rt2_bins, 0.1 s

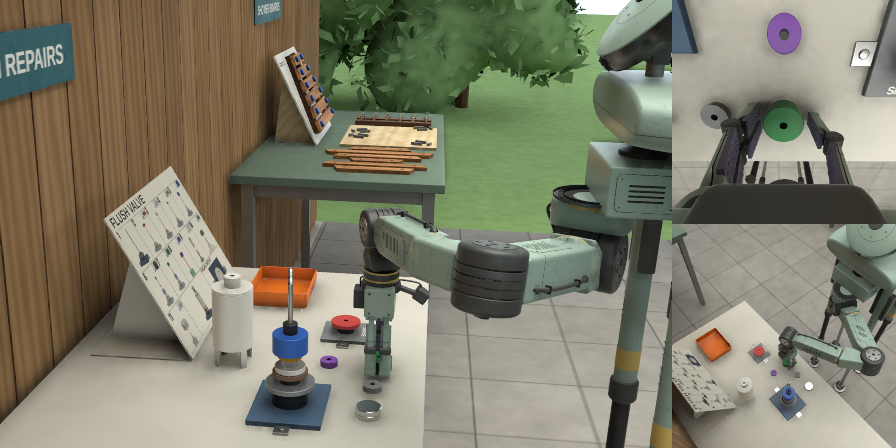R 568 -17 21, -1 0 -100, 0 -100 0, 61. Base. Camera 496 1372 691, 11 -95 -29, -99 -12 2

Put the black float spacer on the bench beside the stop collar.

0 128 128 128 128 128 128 115 128 128 128
